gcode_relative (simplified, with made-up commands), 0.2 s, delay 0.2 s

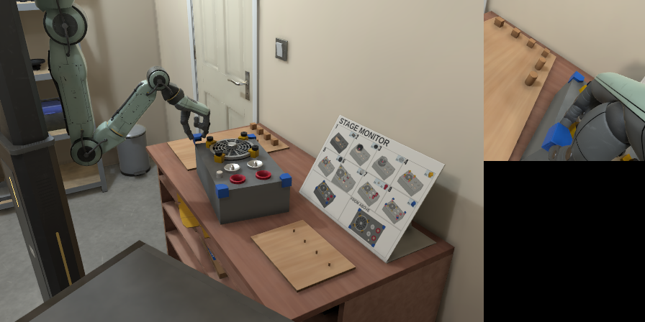R 428 -136 160, 0 0 -100, 91 -41 0, 15, tips 20 32 148, 21 79 150, 8 54 76, -14 51 67. Base. Camera -373 -1303 747, 59 68 -45, 75 -66 -2

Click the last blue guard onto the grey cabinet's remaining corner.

G91 G1 X0.8 Y-2.0 Z-6.0 A-0.4 B0.1 C-0.5 S0.4
